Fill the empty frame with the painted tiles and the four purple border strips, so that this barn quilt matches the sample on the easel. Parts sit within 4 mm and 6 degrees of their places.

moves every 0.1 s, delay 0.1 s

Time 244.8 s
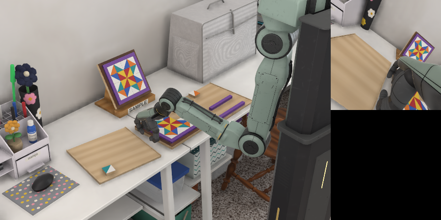C531 R480802688500600500438500579026t522525628i522587630m508553589r486549579e580765638

R458501453499503500500
R458502453500503500500
R459504454500504500500
R460507455499504501500
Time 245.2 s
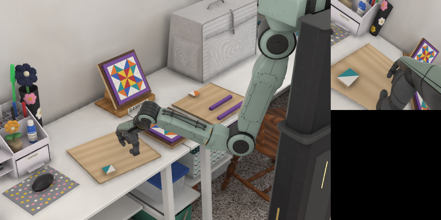C531 R461803667501600501443500582026t522525628i522587630m508553589r486549579e566763637

R464509460499503501500
R472509469499503500500
R481508478
R490507488
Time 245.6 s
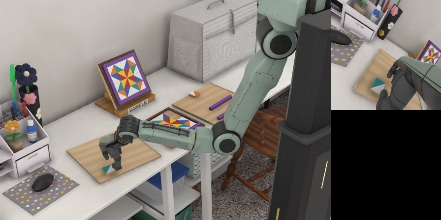C531 R449807653501600500447500585026t522525628i522587630m508553589r486549579e555760634

R496504494
R498501498
hold
hold
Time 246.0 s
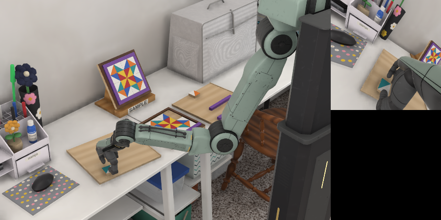C531 R447808651500600500447500585026t522525628i522587630m508553589r486549579e552759632

hold
hold
R501504501
R500508501
R500509501
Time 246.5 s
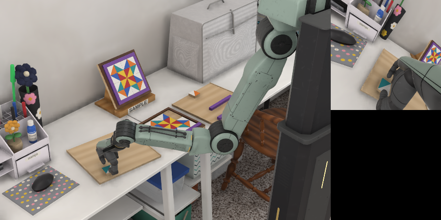C531 R448809651500600500447500585026t522525628i522587630m508553589r486549579e553759633

R500508500
hold
R500501500
hold
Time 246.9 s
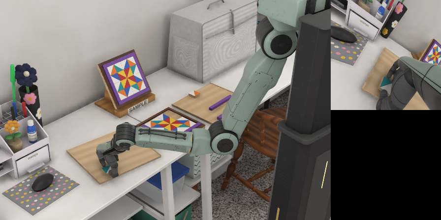C531 R447812651500600500447500584026t522525628i522587630m508553589r486549579e553759633

hold
Rt500503500i500497500
Rt500507500i501495500
Rt500504500
Rt500503500i501495500
Rt500498500i500499500
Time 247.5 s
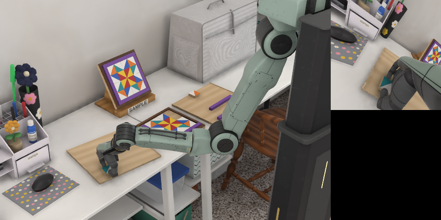C531 R447812651500600500447500585020t522529629i523583630m508553589r486549579e553759633

Rt500501499i500498499m500500498r500500498
Rt500503499i500497499m500499496r500500496
Ri500497499
R500497500t501504499i501495499m500500496r500500497
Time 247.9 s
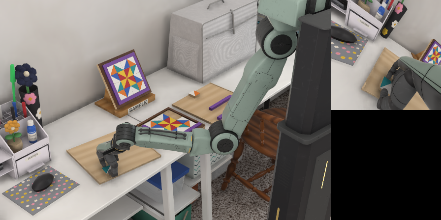C531 R447812651500600500447500585020t522529629i523582630m508552587r486549577e553759633

R500491500m500500496r500500497
R501483501t500504499m500500496r500500497
R502477503m500500496r500501497
R507477510m500500496r500501497
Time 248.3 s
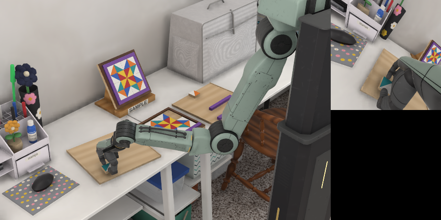C531 R448807651500600500446500584019t523529629i523582631m508552582r486549573e553759633

R514480519500499500500
R522486529500497500500m500501497r500501497
R529492539500496500500
R534496547500496500500
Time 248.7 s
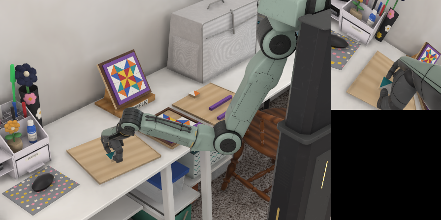C531 R455799662500600500444500583020t522529629i523582631m508553577r486550569e561762636

R537498551500496500500m500501499r500501498
R537500552501496500500
R538501552501496499500
R538500551500496499500
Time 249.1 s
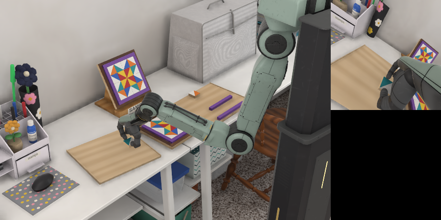C531 R471798684500600500439500579020t522529629i523582631m508554576r486551567e574764640

R538500551501496500500
R538500552501496500500
R538500551501496500500
R537501551501496500500
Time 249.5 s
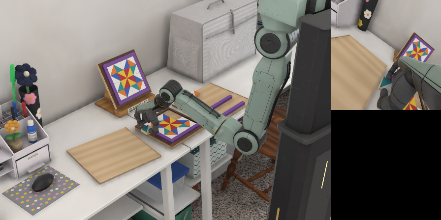C531 R488798708500600499433500575020t522529629i523582631m508554576r486551567e579765642

R537503551501496499500
R537505551501496499500
R536508549500497500500
R531510542500497500500
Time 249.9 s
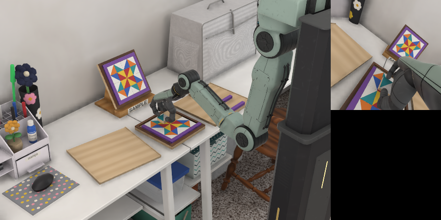C531 R502800727500600500429500570020t522529629i523582631m508554576r486551567e580765646

R524510533501497499500
R516508522
R508506511
R503504505
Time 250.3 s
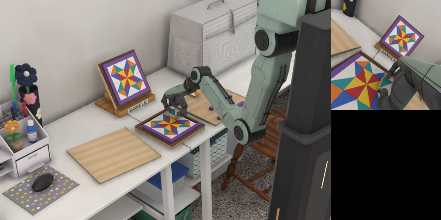C531 R513804743500600499426500568020t522529629i523582631m508554576r486551567e579764653

hold
hold
R500499499
hold
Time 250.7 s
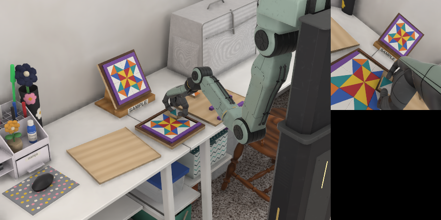C531 R514805744500600500426500568020t522529629i523582631m508554576r486551567e579764653

hold
hold
R500501500
R500503499
R500504499
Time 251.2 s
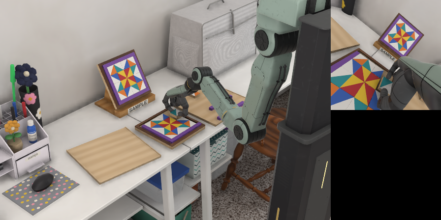C531 R514805744500600500426500568020t522529629i523582631m508554576r486551567e579764653

R500505499
R500505500
R500506500
R500506500
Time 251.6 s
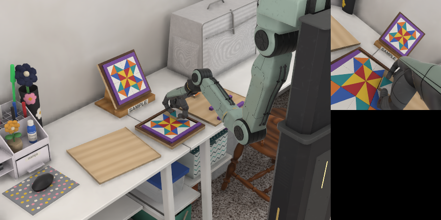C531 R514807744500600500426500568020t522529629i523582631m508554576r486551567e579764652

R500505499
R500503498
R500502497
hold
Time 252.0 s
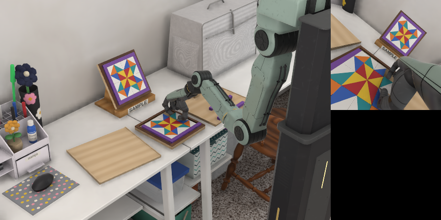C531 R514809743500600500426500568020t522529629i523582631m508554576r486551567e580764652

hold
R500501499
hold
Rt500503499i500496499
Rt500501500i500499500
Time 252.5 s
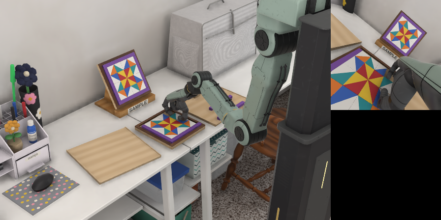C531 R513809743500600500427500568020t522529629i523583631m508554576r486551567e580764652

Rt500499500i500501500
hold
Rt500498500
R500500500t500497501i500502500
